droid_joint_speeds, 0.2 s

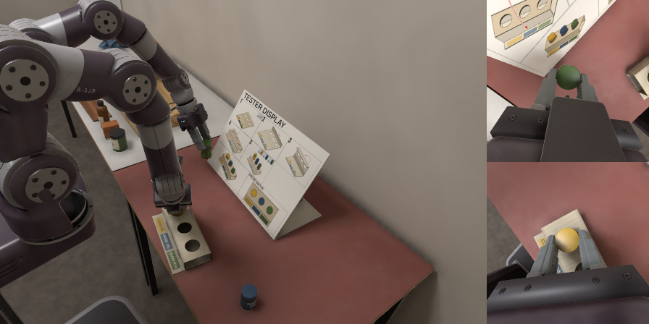R joints -1 8 92 74 120 26 9, 365 -102 872, 30 38 -87, 79 -61 1, 35. L joints -11 66 -3 82 -135 -28 82, 573 18 933, 16 -37 -92, -93 -36 -2, 36. Torso joints 814. Base. Camera -4 -692 1586, 58 53 -63, 70 -71 5

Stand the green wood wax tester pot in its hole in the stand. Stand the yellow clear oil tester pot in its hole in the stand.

[0.01, 0.14, 0.07, -0.18, 0.07, 0.02, -0.08, 1.00, 0.00, -0.01, 0.00, 0.01, 0.01, 0.01, -0.01, 1.00, 0.000, 0.000, 0.000, 0.00]
